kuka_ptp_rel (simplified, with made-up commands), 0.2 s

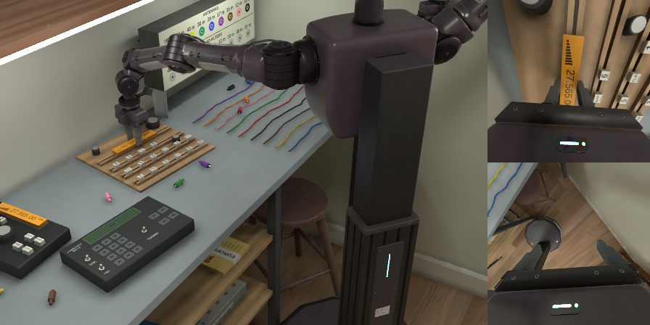R joints 17 135 -7 126 -72 43 123, 327 -393 329, 0 0 -100, 0 -100 0, 110. L joints 88 44 -131 34 -61 32 -149, 545 561 35, 0 1 -100, -85 -52 0, 31. Torso joints 805. Base. Camera -1244 736 1038, 81 -25 -53, -31 -95 -3

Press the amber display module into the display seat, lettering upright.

R: PTP_REL {A1 0.08, A2 0.00, A3 -0.04, A4 0.04, A5 -0.01, A6 0.00, A7 -0.01}
L: PTP_REL {A1 0.92, A2 0.44, A3 0.00, A4 0.85, A5 -0.60, A6 -0.40, A7 -0.13}
L: GRIP(0.0)
